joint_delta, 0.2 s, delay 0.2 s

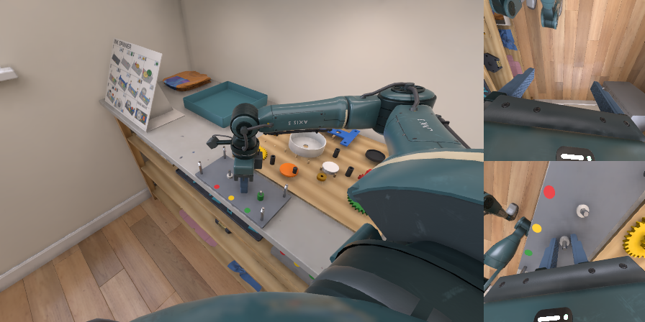R joints 80 64 -92 114 -98 82 0, 405 -283 21, 0 0 -100, 77 -63 0, 25. L joints 110 77 -96 139 -77 95 -117, 289 269 150, 0 0 -100, 0 100 0, 110. Torso joints 343. Base. Head -36 42. Camera 97 -49 458, 60 -44 -67, -59 -81 0

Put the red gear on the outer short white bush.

R546559539533554562463501 L500499500500501500501500 B500500500
